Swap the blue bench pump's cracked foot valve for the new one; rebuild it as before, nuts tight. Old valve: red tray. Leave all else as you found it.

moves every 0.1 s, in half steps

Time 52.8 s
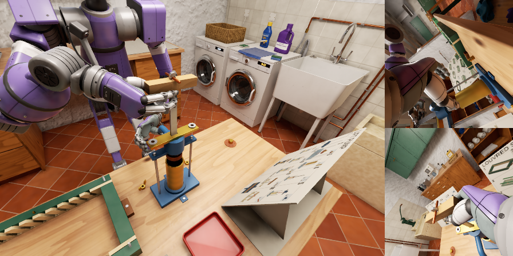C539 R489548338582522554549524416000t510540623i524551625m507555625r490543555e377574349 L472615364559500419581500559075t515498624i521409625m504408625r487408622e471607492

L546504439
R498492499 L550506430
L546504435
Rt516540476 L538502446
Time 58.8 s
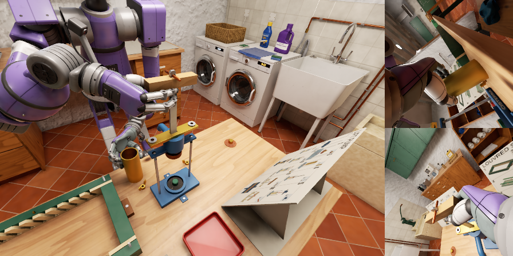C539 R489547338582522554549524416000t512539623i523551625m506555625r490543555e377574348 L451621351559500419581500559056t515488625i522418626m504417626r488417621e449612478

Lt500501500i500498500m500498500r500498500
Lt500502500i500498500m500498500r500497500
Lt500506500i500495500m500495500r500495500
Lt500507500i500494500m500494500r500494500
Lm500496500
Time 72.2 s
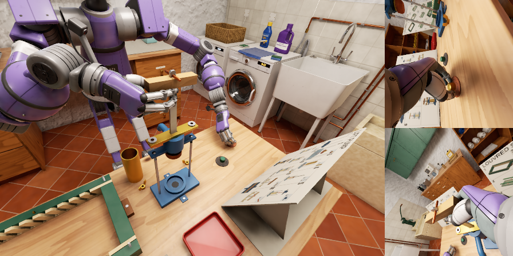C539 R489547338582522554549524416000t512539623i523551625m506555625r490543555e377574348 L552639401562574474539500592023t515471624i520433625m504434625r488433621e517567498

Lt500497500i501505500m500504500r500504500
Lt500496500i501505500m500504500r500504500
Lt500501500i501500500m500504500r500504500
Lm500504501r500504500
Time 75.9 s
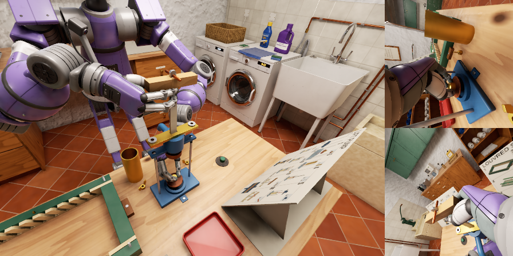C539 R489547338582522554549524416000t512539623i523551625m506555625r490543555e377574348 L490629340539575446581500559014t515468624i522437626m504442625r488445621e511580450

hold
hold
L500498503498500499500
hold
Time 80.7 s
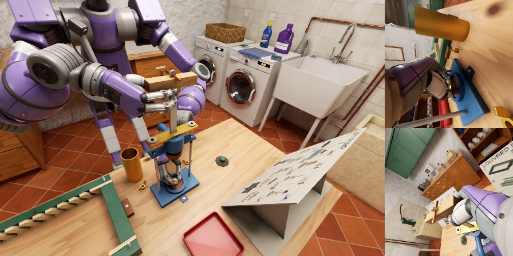C539 R489547338582522554549524416000t512539623i523551625m506555625r490543555e377574348 L490634340538573443581504559014t515468624i522437626m504442625r488445621e510582450

hold
L499498504
hold
hold
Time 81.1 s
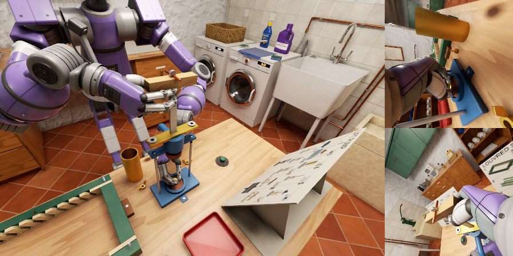C539 R489547338582522554549524416000t512539623i523551625m506555625r490543555e377574348 L490634340538573443581504559014t515468624i522437626m504442625r488445621e510582451

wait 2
L499498504504500501500
L499498504506500502500
hold
L501498506503500500500
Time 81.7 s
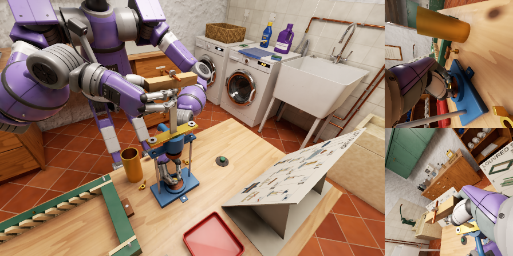C539 R489547338582522554549524416000t512539623i523551625m506555625r490543555e377574348 L490634341537575445581503559014t515468624i521437626m504442625r488445621e510581450

L501498506
hold
hold
L500502503
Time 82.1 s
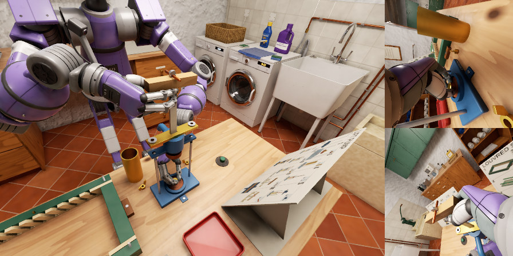C539 R489547338582522554549524416000t512539623i523551625m506555625r490543555e377574348 L490634341538575445581503559014t515467624i521436626m504441626r488445621e511581450

L500506503
hold
hold
hold
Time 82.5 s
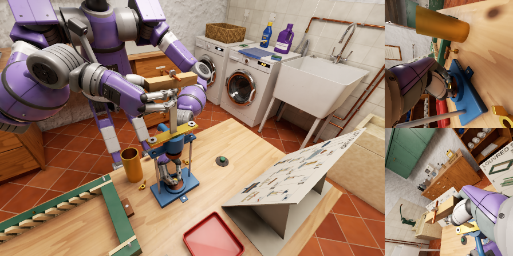C539 R489547338582522554549524416000t512539623i523551625m506555625r490543555e377574348 L490634341538575445581503559014t515467624i521436626m504441626r488445621e510581450

L499500502
L500498500
L500498497
L500500497
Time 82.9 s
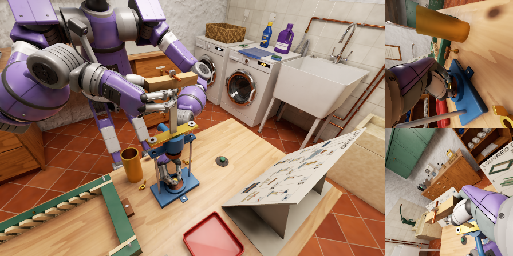C539 R489547338582522554549524416000t511539623i523551625m506555625r490543555e377574348 L490634340538575446581502559014t515468624i521437626m504442626r488445621e510581449

hold
L500502500
hold
hold
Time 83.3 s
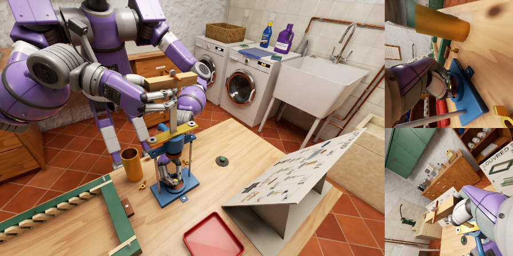C539 R489547338582522554549524416000t511539623i523551625m506555625r490543555e377574348 L490634340538575446581502559014t516468624i521437625m504442625r488445621e510581449

hold
Lt501493498i499506498m500501500
Lt500499500i500500501m500500501
Lt500501500i500499500m500499500r500499500
Lt500501500i500498500m500498500r500498500
Lt500502499i500498499m500497499r500497500
Lt500502500i500497500m500497500r500496500
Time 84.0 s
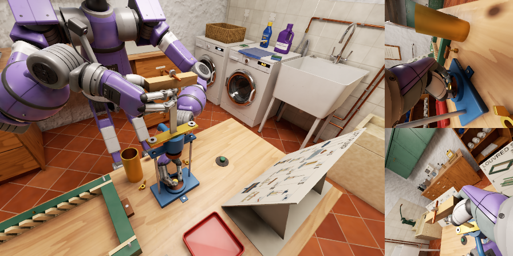C539 R489547338582522554549524416000t512539623i523551625m506555625r490543555e377574348 L490635340538575446581502559019t515471624i521434625m504439625r488442621e510581449

Lt500508500i500493500m500487500r500487500
Lt500513500i500487500m500483500r500482500
Lt500516500i500480499m500482500r500480500
Lt500521500i500474498m500484500r500485501
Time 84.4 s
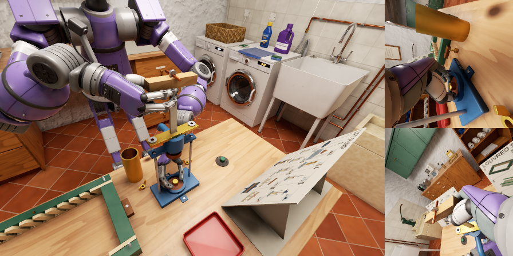C539 R489547338582522554549524416000t512539623i523551625m506555625r490543555e377574348 L491634340538575446581502559037t515476623i521428624m504420625r488421622e510581449

Lt500529500i500466498m500485500r500483500
Lt500535499i500464497
Lt500539498i500460495
L494502498t501545497i500457493m500495500
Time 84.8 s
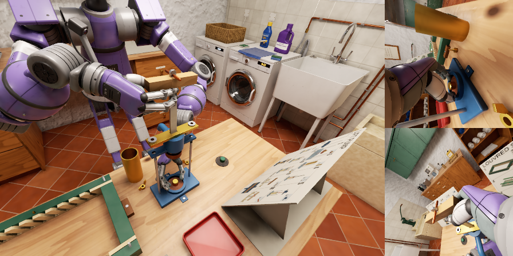C539 R489547339582522554549524416000t511539623i523551625m506555625r490543555e377574348 L491634340539575447580501560042t515475624i521426625m504411626r488408622e510581449

Lt501547495i500453491
Lt501553492i500450489m500494499
Lt502557489i500450488
Lt503558488m500493499
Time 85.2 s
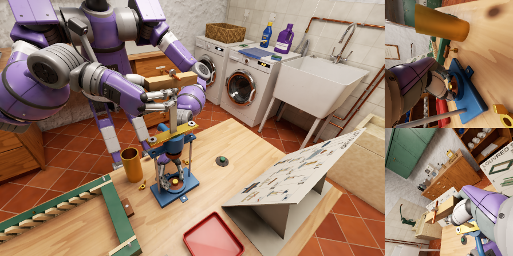C539 R489547339582522554549524416000t511539623i523551625m506555625r490543555e377574348 L491634340540575447580500560041t515475626i520426626m504412625r488407622e510582449

Lt504558488
Lt504557488m501491499
Lt505556488m501490499
Lt506556489m500489500
hold
Lt507555489m500488499
Lt508555489m500488499
hold
Lt509555489m500487498
Lt510554489m499486498
Lt510553490
Lt511552490m499485498
Lm499484498
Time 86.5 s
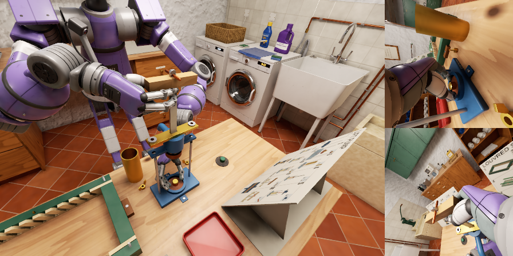C539 R489547339582522554549524416000t511539623i523551625m506555625r490543555e377574348 L491634340540575447580500560042t516475625i521426626m505410625r488407622e510581449

Lt512550491i499449487
Lt513549492m499484498
Lt513547493m498484498
Lt514545493m498484498
Lt514544494m498484498
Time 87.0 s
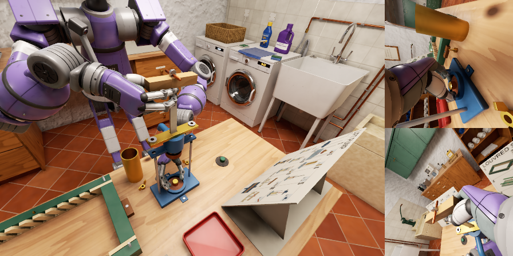C539 R489547339582522554549524416000t511539623i523551625m506555625r490543555e377574348 L491634340539575446581500559043t517474625i521425626m505409626r488407622e510581449

Lt514543494m498484498
L492506497t513541495
Lt513540495i498451487
Lt510539496m497485497
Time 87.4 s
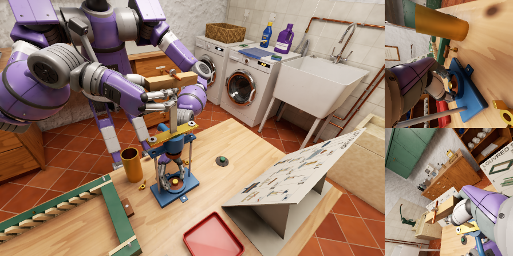C539 R490547339582522554549524416000t511539623i523551625m506555625r490543555e377574348 L491634341539575446581500559044t517474623i520423626m505407626r488407622e511581449

Lt507539497m497486497
Lt508539497
Lt502538498m498488498
Lt506538497m498488498
Lt504537497
Lt503538497i500452487m498489498
Lt502537498
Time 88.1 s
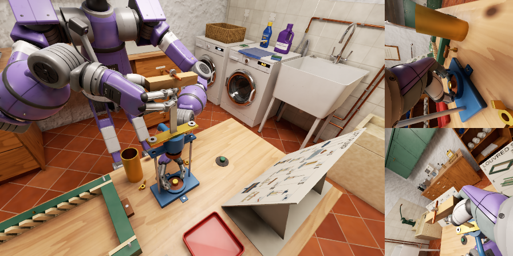C539 R490547339582522554549524416000t511539623i523551625m506555625r490543555e377574348 L492634341539575446581500559046t515475622i519422626m503405625r488407622e511581449

Li501453487m498490498
Lt502536498
Lt502536499m499491499
L487492498i502453487m499491499
L483474503498500499500m499492499
L466460520495502497500t496515498m500498500
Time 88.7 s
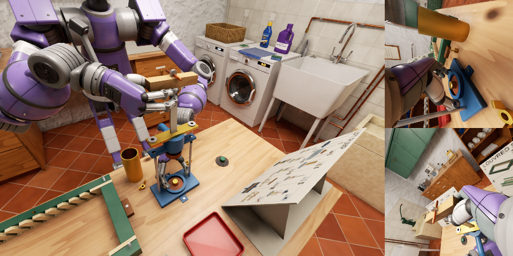C539 R490547339581522554549524416000t512539623i523551625m506555625r490543555e377574348 L491632342539575447580500559086t518498623i521390621m503405625r488407622e511581450

L459452547488502489500t498506500i501505502m500497500
L447458575482500487500t499494502i500523510m500503500
L436468590477500484500t501486503i499526509m501508500
L424476590471500479500t500495501i499513503m501502500
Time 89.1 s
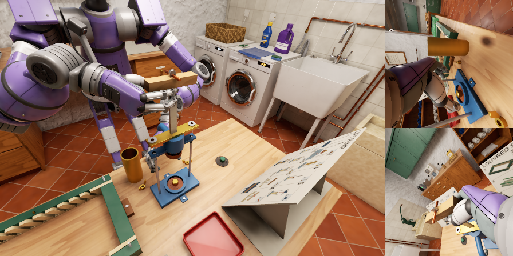C539 R489547338582522554549524416000t511539623i523551625m506555625r490543555e377574348 L481624354544565439581500559081t515499624i521400625m504406625r488407622e509587464

L411486584466500476500t500498500i500505501m501500500
L403494578461498472500t500503500i500503500m500501500
L397498572459498471500
L396504546461500472500
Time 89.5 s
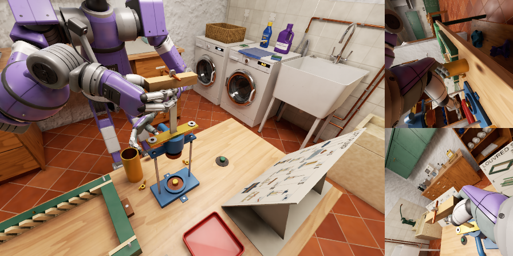C539 R489547338581522554549524416000t512539623i523551625m506555625r490543555e377574348 L465621368553543427581500559076t515498624i521407625m504407625r488407622e490601485

L393514510467500474500
L402522479473500479500
L419522465482500484500e369528491
L448518470487500491500e408514484
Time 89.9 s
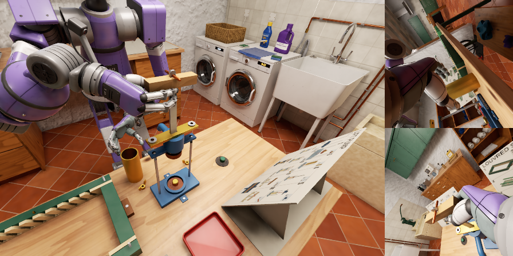C539 R489547338582522554549524416000t511539623i523551625m506555625r490543555e377574348 L443624367558516420581500559076t515499625i521408625m504408625r488407622e460610489

L477508484493500495500e458504490
hold
hold
hold
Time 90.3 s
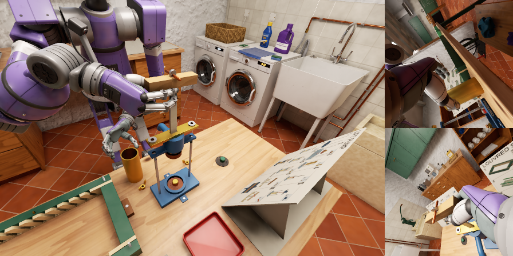C539 R489547338582522554549524416000t512539623i523551625m506555625r490543555e377574348 L440625365558512420581500559076t515499625i521408625m504408625r488407622e455610488

hold
L516504482
L531508460
L538508451
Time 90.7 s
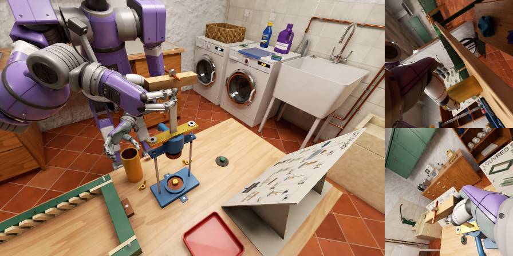C539 R489547338582522554549524416000t511539623i523551625m506555625r490543555e377574348 L443626361558512420581500559076t515499625i521408625m504408625r488407622e457611485

L532504454
L531500456
L528500461
L519500477
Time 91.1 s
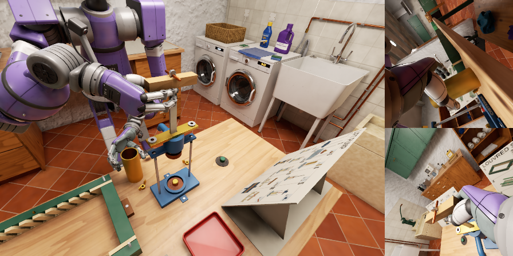C539 R489547338582522554549524416000t512539623i523551625m506555625r490543555e377574348 L450626352559512420581500559076t515499625i521408625m504408625r488407622e462611476

hold
hold
hold
hold
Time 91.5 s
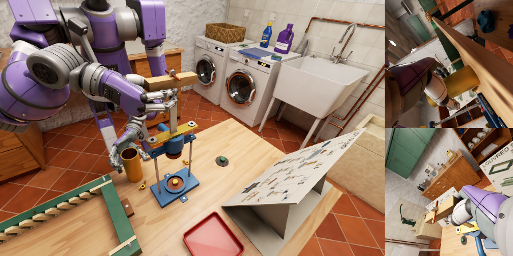C539 R489547338582522554549524416000t512539623i523551625m506555625r490543555e377574348 L451626351558512420581500559076t515499625i521408625m504408625r488407622e463611475

Lt500498500i500504500m500503500r500503500
Lt500492500i500509500m500509500r500508500
Lt500489500i500513500m500512500r500512500
Lt500489500i500511500m500511500r500512500
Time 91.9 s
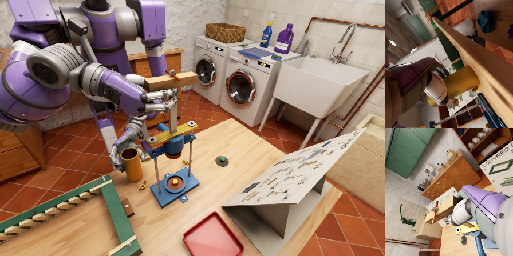C539 R489547338582522554549524416000t511539623i523551625m506555625r490543555e377574348 L451626351558512420581500559057t515490625i521418625m504418625r488417622e463611475

Lt500491500i501500500m500505500r500505500
Lt500498500i500501500m500499500r500501500
Lt501490499i500506499m500501499r500502500
Lt501483498i499511499m500504499
Lt501483498m500505499
Lt501480497i500514499m500509499r500504499
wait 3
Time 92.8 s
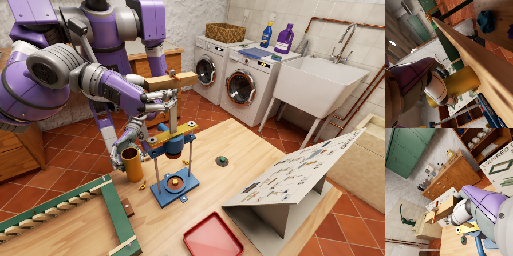C539 R489547338582522554549524416000t512539623i523551625m506555625r490543555e377574348 L451626351558512420581500559052t515487625i521420625m504420625r487419621e463611475

L500478500
L503460502
L520450507
L540456516t496479496m500506499r500502500
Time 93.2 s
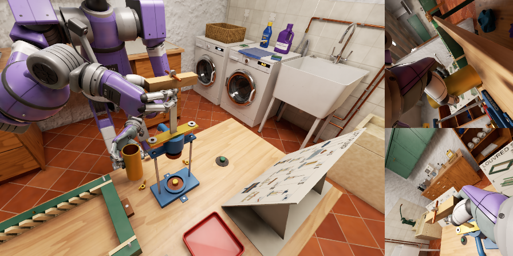C539 R489547338582522554549524416000t512539623i523551625m506555625r490543555e377574348 L452622351559513420581500559052t519488625i522420626m504421625r487421621e470610474

L569466524
L588476528
L597484522
L591486510t495480497
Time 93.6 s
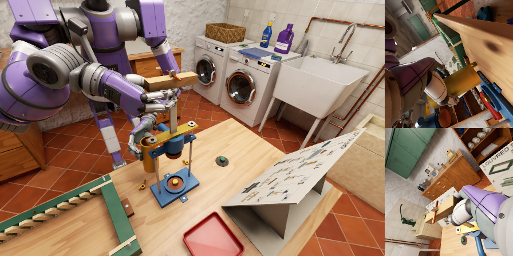C539 R490547338582522554549524416000t512539623i523551625m506555625r490543555e377574348 L469616356558513420581500559052t518487624i522420626m504421625r487420621e484605479

L573490488
L556494469
L543494457
L538496451
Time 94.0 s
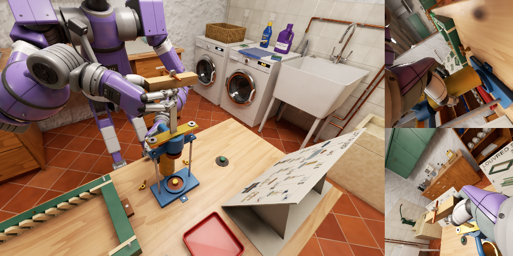C539 R489547338582522554549524416000t512539623i523551625m506555625r490543555e377574348 L482615351558512420581500559052t517488624i522420626m504421625r487420621e492601475

L536496449
L532498454t495479497i499512498
L525506469
L512512484
